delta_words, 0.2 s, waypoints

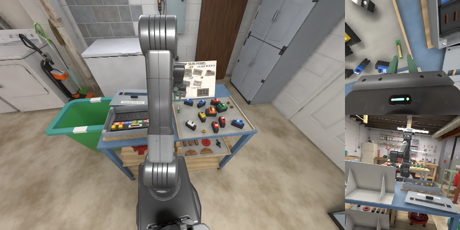R 35 547 654, -1 100 0, -99 -1 12, 25. Camera 667, 0 74 67, 100 0 0

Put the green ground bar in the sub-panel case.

R right 13 down 19 away 9 ccw 4 tipright 1
